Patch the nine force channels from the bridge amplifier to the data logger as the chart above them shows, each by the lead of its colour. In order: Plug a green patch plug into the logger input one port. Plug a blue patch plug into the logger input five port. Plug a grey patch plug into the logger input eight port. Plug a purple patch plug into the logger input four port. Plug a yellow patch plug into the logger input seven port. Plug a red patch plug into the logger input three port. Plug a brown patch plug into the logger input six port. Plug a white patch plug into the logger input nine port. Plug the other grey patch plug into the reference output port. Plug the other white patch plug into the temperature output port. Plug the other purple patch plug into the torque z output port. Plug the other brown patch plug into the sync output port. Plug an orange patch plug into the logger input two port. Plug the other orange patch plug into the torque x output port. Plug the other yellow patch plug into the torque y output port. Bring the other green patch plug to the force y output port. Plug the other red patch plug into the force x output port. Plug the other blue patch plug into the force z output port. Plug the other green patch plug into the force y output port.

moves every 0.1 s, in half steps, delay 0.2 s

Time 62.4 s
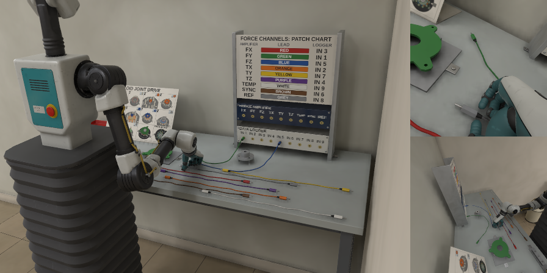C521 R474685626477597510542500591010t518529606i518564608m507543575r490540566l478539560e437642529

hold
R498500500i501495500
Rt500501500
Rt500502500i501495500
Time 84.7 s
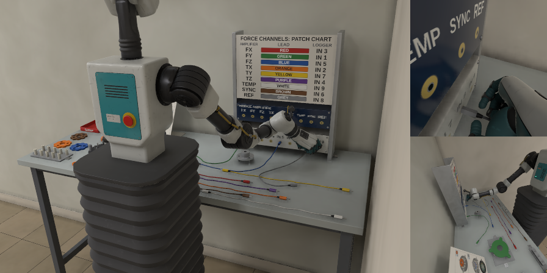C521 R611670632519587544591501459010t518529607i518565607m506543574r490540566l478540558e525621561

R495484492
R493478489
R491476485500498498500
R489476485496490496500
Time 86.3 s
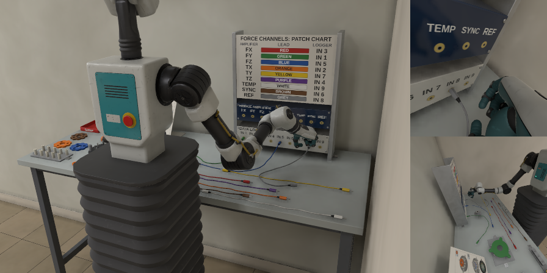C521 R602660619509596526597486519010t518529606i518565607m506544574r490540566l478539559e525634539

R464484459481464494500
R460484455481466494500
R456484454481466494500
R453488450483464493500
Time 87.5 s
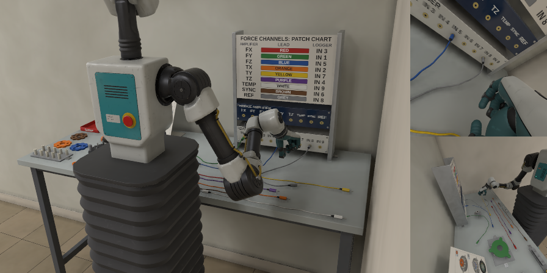C521 R574657585515599498557493582010t518529606i518565607m506544574r490540566l478539559e526635495

R431546428488474495500
R443560443490482497500
R458566460494490499500
R476564478
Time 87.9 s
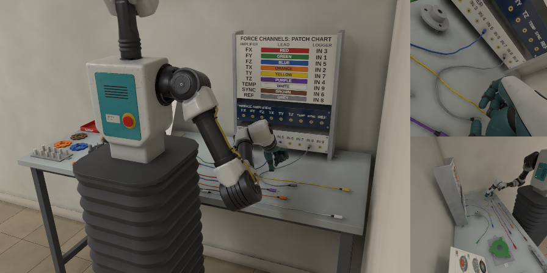C521 R563664572519598493543498590010t518529606i518565607m506544574r490540566l478539559e522631480

R489548491498498500500
R496528498
R498510502
hold
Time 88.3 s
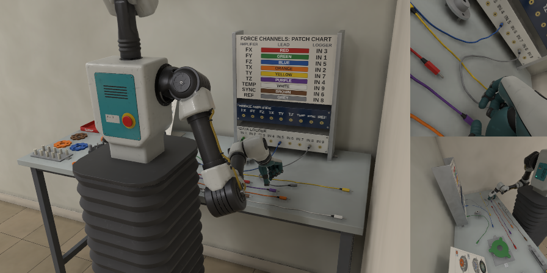C521 R558676567520598491540500592010t518529606i518565607m506544574r490540566l478539559e511633475

hold
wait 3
R499498506
hold
hold
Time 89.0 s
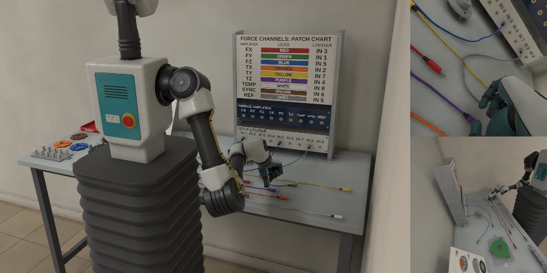C521 R558676567520598491540500592010t518529606i518565607m506544574r490540566l478539559e510633476

hold
R496510504500504500500
R495524507500506502500
R494532505500506502500
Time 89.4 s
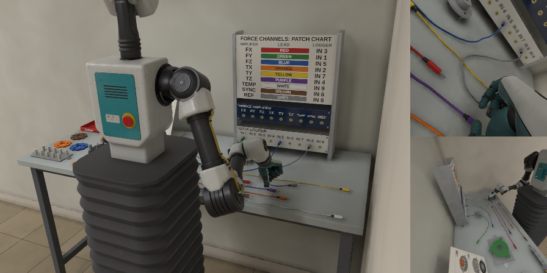C521 R558676568520598491540500592010t518529606i518565607m506544574r490540566l478539559e510634476

R496532502
R498526502
R498518502
hold
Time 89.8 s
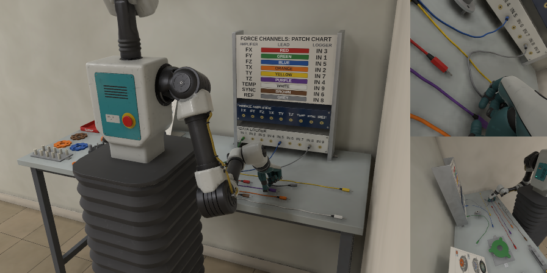C521 R557683568518598491543501590010t518529606i518565607m506544574r490540566l478539559e504637479

R498502502
Ri500499501
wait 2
Rt500505500i500496501
hold
Ri501496501
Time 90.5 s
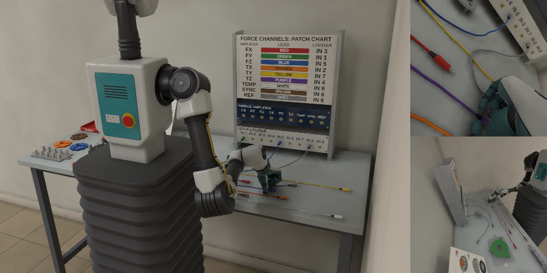C521 R558684569519598491543500590010t518529606i518564607m506544574r490540566l478539559e504637479

Rt500502500i501496501
Ri501495500
Rt500497500i500495500
Ri500495500
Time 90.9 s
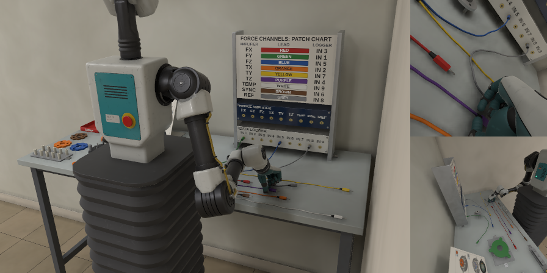C521 R558684569519598491543500590001t518535606i519558608m506544574r490540566l478539559e504637479

Rt500497500i500496501
Ri500496501
Rt500501500i500499500
Rt500505498i500498498m500500499r500501499l501500499
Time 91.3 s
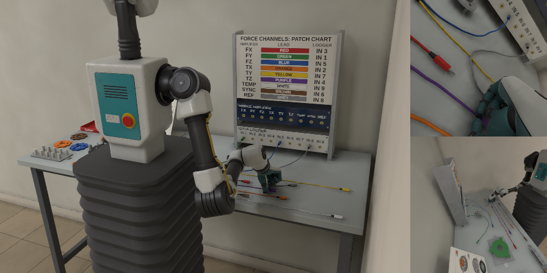C521 R557684569519598491543500590002t518531606i519554608m506544574r490540566l478539559e504637479

Rt501508497i501495497m500500497r500500497l501500497
Rt501508497i501494497
R498500500m500500497r500500497l501500497
Rt500507497i501494497m500500497r500500497l501501498
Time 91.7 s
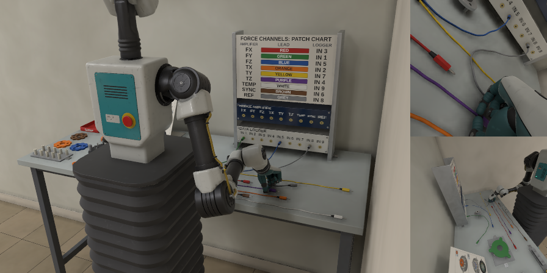C521 R558684569519598491543500590000t518535605i519552606m507544572r490540564l479539557e504637479

Ri501493497m500500497r500500497l500501498
Rm500500497r500500497l500500498
Rm500500497r500500497l500500498
hold
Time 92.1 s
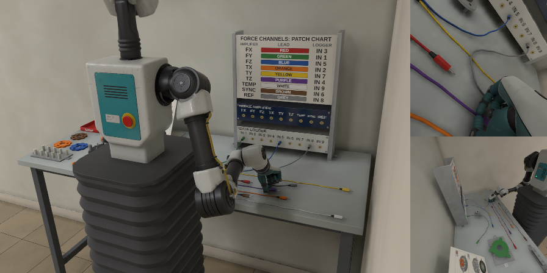C521 R557684569519598491543500590000t517536605i519552607m507544568r491540560l479540554e504637479

R498500500m500500497r499501498l500501498
R498490502
R498480504
R501476506500492498500t501506498m500501498r500501499l500501499
R499480508500484496500t501504499i501496498
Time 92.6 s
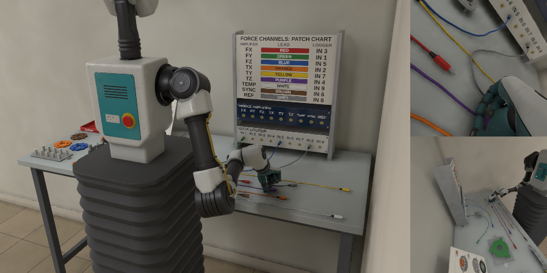C521 R557684568518598491543500590000t517536605i519552607m507544565r490541557l479541552e504637479

R499486508499474494500t501503499m500501500r500502500l500501500
R499486510499468494500m500500501l500500501
R499484510497464494500m500500502
R499482514497462494500r500500501
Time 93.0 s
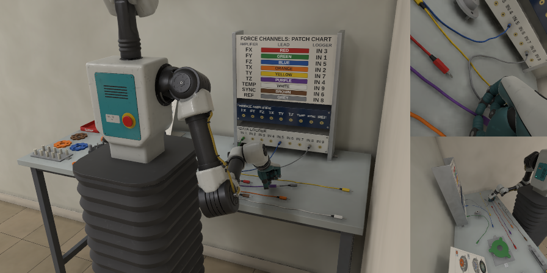C521 R557680570521597493534500594000t517536606i519552608m507545563r490542557l478542551e507635478

R498480518497460492500
R498480522497460492500
R498480526497460492500
R501480528497460494500
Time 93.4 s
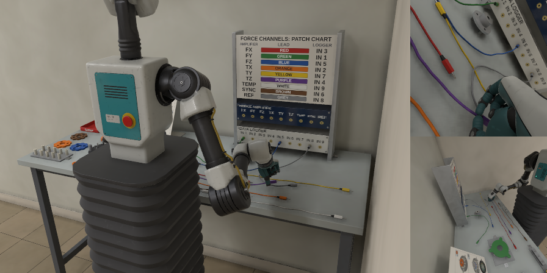C521 R558677572527596497510500600000t518536606i519552608m507545565r490542558l478542552e515632475

R501480534499460494500
R501480538499460494500t500504499
R502482544497460494500
R500482548497460492500
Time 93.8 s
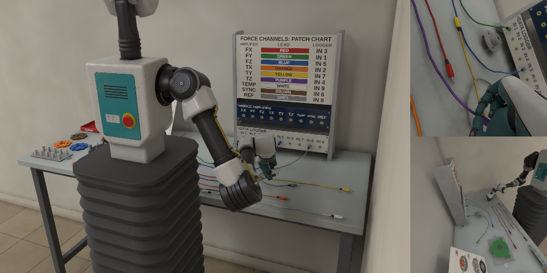C521 R558674577532595504482502598000t518536606i519552608m507545565r490542558l478542552e523629477

R501482554497460492500
R501482560497460494500
R504486568497460494500
R505488576499460494500i501495497
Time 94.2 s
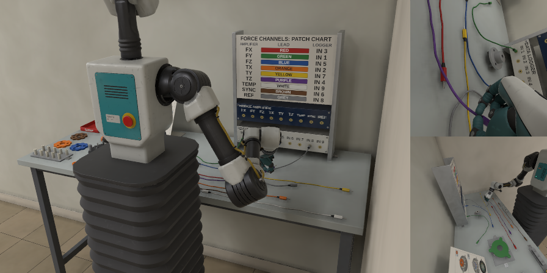C521 R559671586535593512456505590000t517536606i519552608m507545565r490542558l478542552e527632487

R506488586499460492500t501505498i501494497m500500499r500500499
R509488596497462492500t501506497i501493496
R509488604497462492500t501505498i501494497m500500498r500501498l500500499
R510488612497464494500i500495497m500500499r500501499
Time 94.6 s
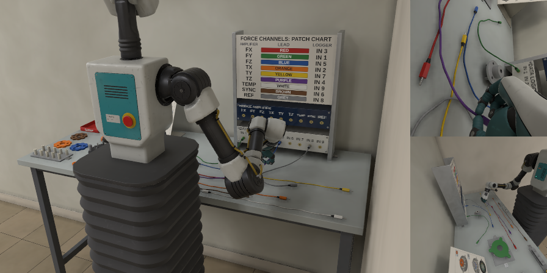C521 R560669601535592520434508575000t517536606i520552608m507545565r490542558l478542552e526637506

R512488613499468494500i500494497
R516488613499472494500t500507497i500493496
R517492603500480496500i502493495
R518498593500486496500t501508496i502492495
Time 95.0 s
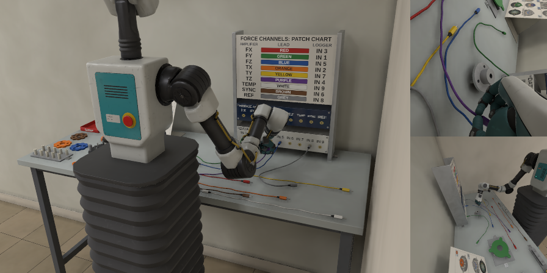C521 R563667626532590528417513555000t518536606i519552609m507545563r490543556l478542551e524633542

R516516571t501509496i501492494
R513532551
R509538529t501508496i498493495
R506530518t501504498i497496497
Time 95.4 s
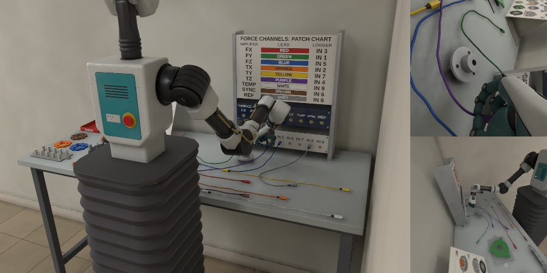C521 R566668642531590530413515547000t517537606i523551608m507545563r490543556l478541551e525624557

R503516506i496496497m500500502r500499502l501500502
Rl501499502
R498498498
Rt501504498
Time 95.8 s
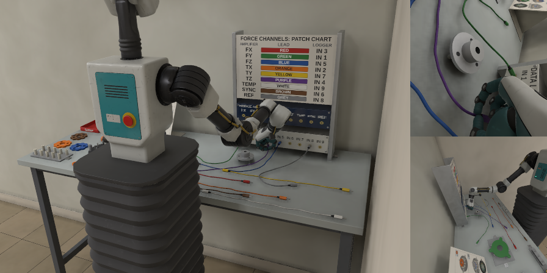C521 R568674647532590530413515547000t517537606i521552608m507545564r490543557l478541551e526620563

Ri501495497
hold
hold
R498496496
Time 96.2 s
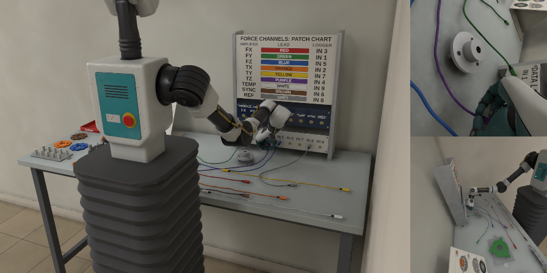C521 R568674647532590530413515547000t517536606i519552608m507545565r490542558l478541553e526620562

R495496494
hold
hold
hold
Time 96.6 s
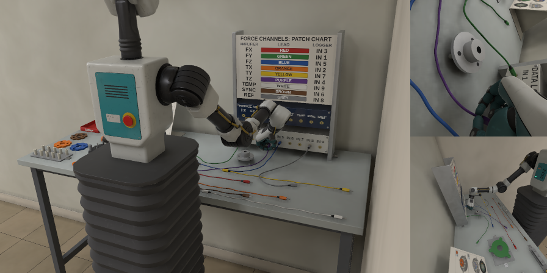C521 R568674646532590530413515547000t517536606i519552608m507545565r490542558l478541553e525620562

R501500508500502500500
R503502514500504500500
R503500516
R503498510
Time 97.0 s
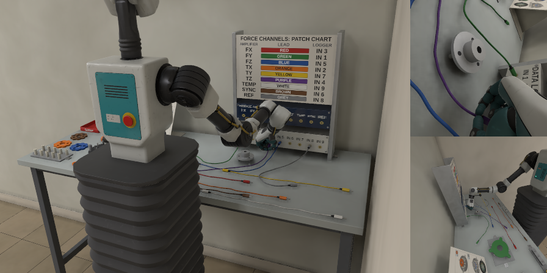C521 R568675647532590530414515548000t517536606i519552608m507545565r490542558l478541553e525620562

R503496508
R502496504
R502494504
R502494504
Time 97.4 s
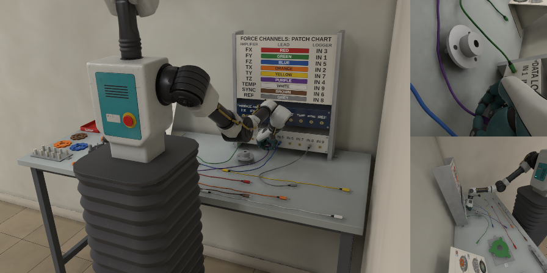C521 R569675649532590529414515549000t517536606i519552608m507545565r490542558l478540553e526617565

R498490500504500498500
R492484497506500495500
R489480495508500495500
R492480497508498495500
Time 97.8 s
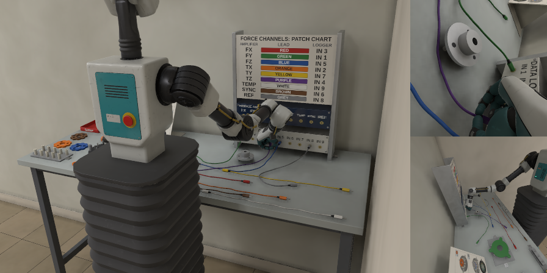C521 R570674649533589531414515549000t518536606i519552609m507545565r490542558l478540553e526617565

R494482497508498495500
R496484498508498495500t500506498i501494496r500500499l500501499
R496486500508498497500i501493495m500500499
R496484500508498497500t501507497i502492495r499501498l500501499
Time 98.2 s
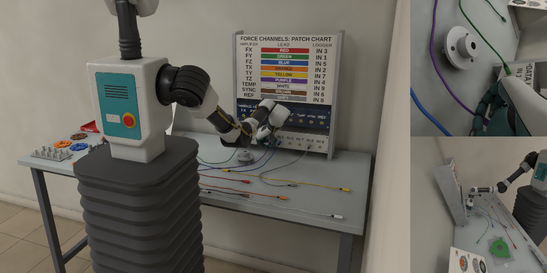C521 R569672649535587535414515549000t518536606i519552609m507545565r490542558l478541553e525621562

R496484500508500495500t501508496m500500498
R496484500508500495500t501509496i502491494l500500499
R496492502t500508496
R498496504t500506498i499494496
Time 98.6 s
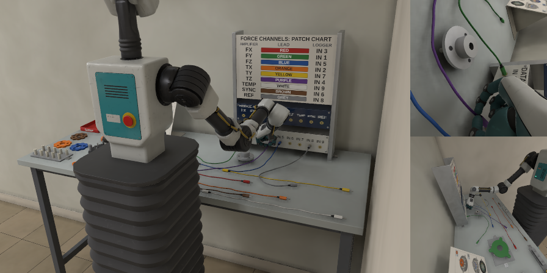C521 R569669649537584540414515549000t518536606i521552609m507545563r489543556l478542552e524624559

Rt501507497
R501496506i501493495
Rt502508496i502492494
Rt501509496i502491494
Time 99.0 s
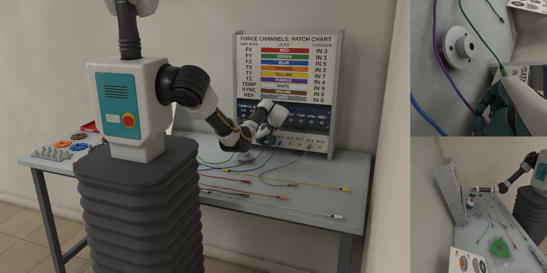C521 R569670649537583540414515549000t517536606i519552609m507545563r489543556l478541551e524624559

hold
hold
R501494506t501509496
R503494512
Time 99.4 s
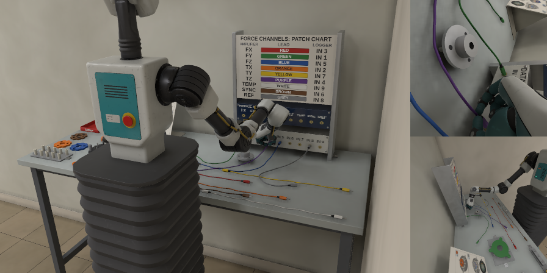C521 R569670650537583541414515549000t517536606i520552609m507545563r489543556l478541551e524623559

R505492516
R506492518
R506492520
R508492521
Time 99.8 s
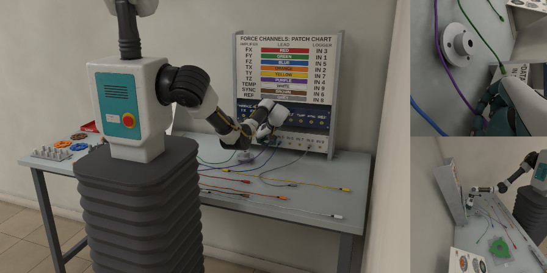C521 R569670651537584540414515549000t518536606i520552609m507545563r489543556l478541551e525621561

hold
hold
hold
R501492508
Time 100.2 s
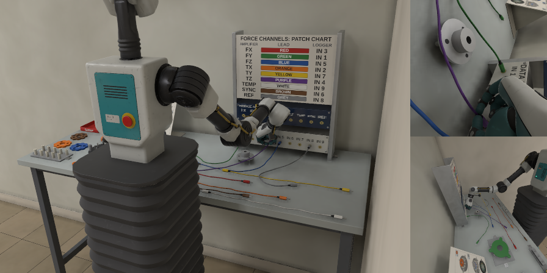C521 R570670652537584540414515549000t518536606i520552608m507545563r489543556l478541551e525620563

R498494502
R496494498
R495494494
hold
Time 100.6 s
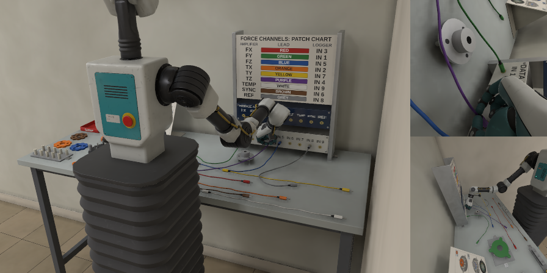C521 R570670652537583541414515549000t518536606i520552609m507545563r489543556l478541551e525620562

R496496496
Rt501507497i501493495
Rt500505498i500495496
Ri500495497m500500501l501500501
Rr500500501
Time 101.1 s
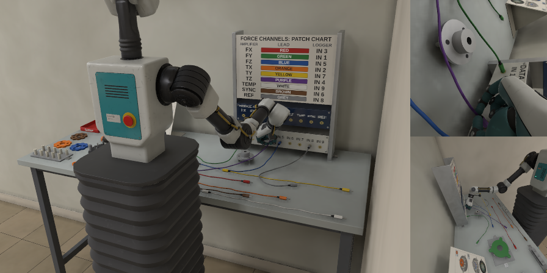C521 R570670652537583541414515549000t517536606i520552609m507545563r489543556l478541551e525622561

Rt501504498m500500502
R498494502t501502499i500499498m500499503r500499502l500500501
R501494506t501497500i499506498m500498504r500499504l500500503
Rt501494501i499511499m499499507r500499505l500499504
Rt500493501i499511500m499500504l501498506
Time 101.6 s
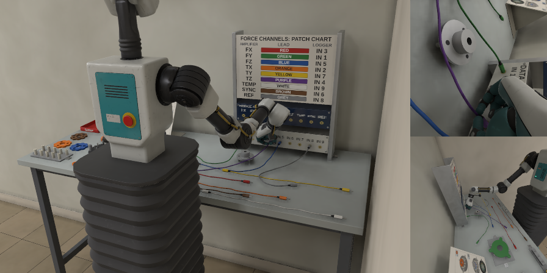C521 R570669652537583541414515549000t517535606i519555608m507544566r490542559l478541553e525621561

R498498502t500496500m500500503l500498506
Ri500502500m500500502r500500502l500499505
Rm500500504r500500502l500500504
R496494500
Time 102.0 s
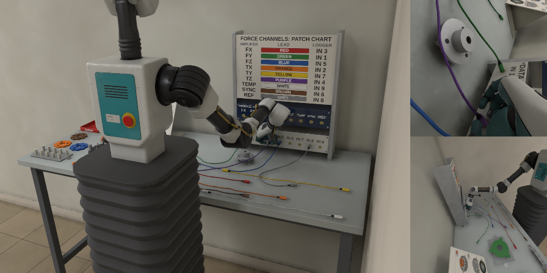C521 R570669652537583541414514549010t517529607i518565608m506543571r490541563l479539558e525621561

R496486496r500499501
R495476490r500499501
R496468480
R502464460498504500500
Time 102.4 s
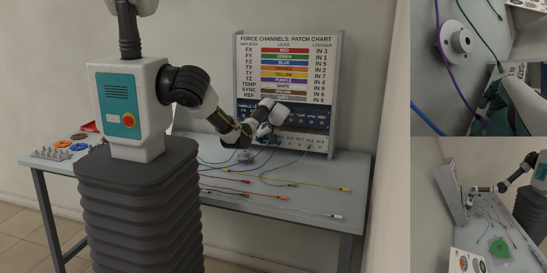C521 R570668652537583541414514549010t518530606i518565608m506543574r490541565l479539561e525621561

R512460437498512502500l500500499
R525460419501522506500
R535464417501530508500l500500498
R541472420501536510500l500500499
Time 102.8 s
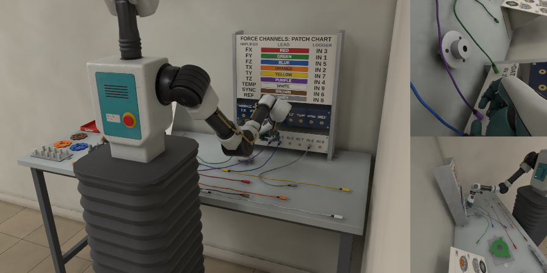C521 R571661643539584539417514553010t518530606i518565608m506543575r490541566l479539561e526626554

R545478424501538510500
R544484430501538512500
R542486434501538510500
R542488436501538510500
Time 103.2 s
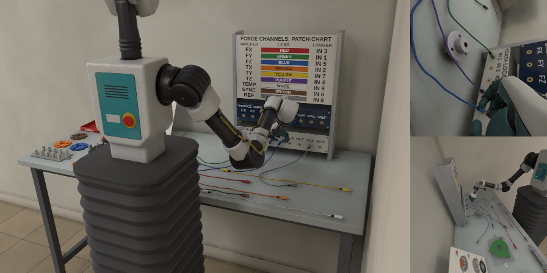C521 R581657625541586529433507574010t518530606i518565608m506543575r490540566l478539560e534630534

R542490436501538510500
R545492438501540510500
R543494440501540510500
R543496440501538510500
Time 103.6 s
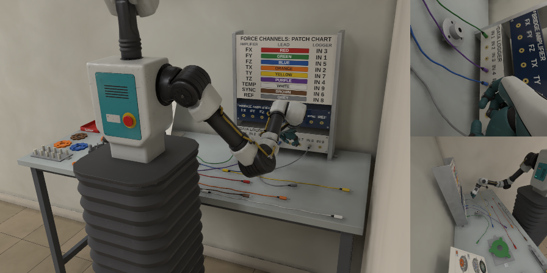C521 R589655614541589520452503587010t518530606i518565608m506543575r490540566l478539560e539629523

R543496440501538510500
R545500440501538510500
R545500442501538510500
R545502442501538510500
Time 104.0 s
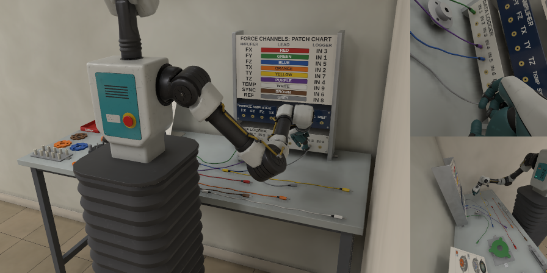C521 R598655602539592509476500597010t518530606i518565608m506543575r490540566l478539560e544625510

R545504442501540508500
R545506442501540508500
R547508442501538510500
R547510440501538510500
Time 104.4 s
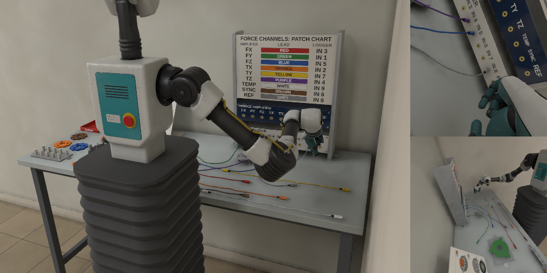C521 R608657588533594500506498600010t518530606i518565608m506543575r490540566l478539560e549617498

R547516440501538510500
R549522437501538510500
R552530435501538510500
R549542437501534508500
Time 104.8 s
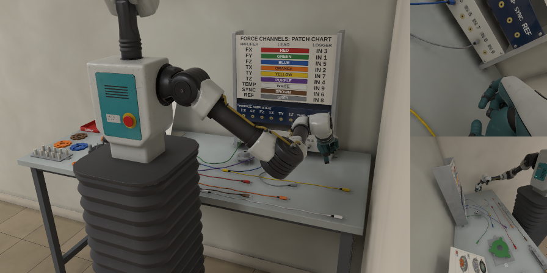C521 R616660578526596494528499596010t518530606i518565608m506543575r490540566l478539560e552612492

R541554446501526506500
R529558461498516502500
R516552478
R505536493
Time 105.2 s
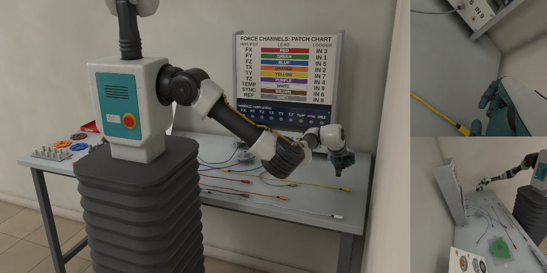C521 R626671565518598489549501587010t518530606i518565608m506543575r490540566l478539560e552612491

R500516498500500500500
hold
hold
hold
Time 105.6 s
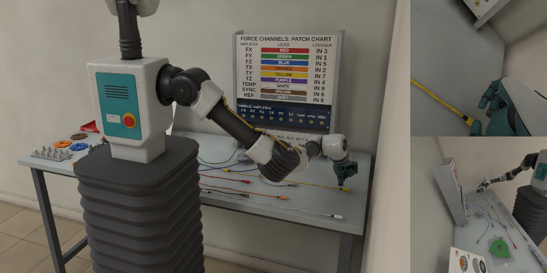C521 R627676564518598489549501587010t518530606i518565608m506543575r490540566l478539560e550615493

hold
hold
R498494502
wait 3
R494510501
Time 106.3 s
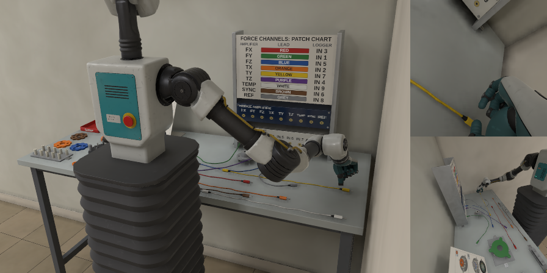C521 R627676564518598489549501587010t518530606i518565608m506543575r490540566l478539560e550615493

R490524499502498498500
R490534499
R492534499
R496526500
